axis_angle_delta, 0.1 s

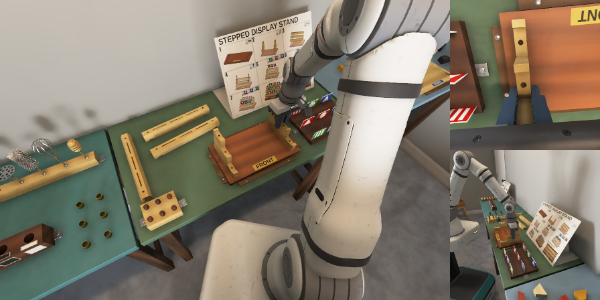R 534 55 69, 0 1 -100, -61 79 0, 16. Camera -7 162 673, 54 10 -83, 18 -98 0

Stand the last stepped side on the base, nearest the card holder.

position: 0.0 0.0 0.0; rotation: -0.24 0.97 0.07 0.2; gripper: 3.2
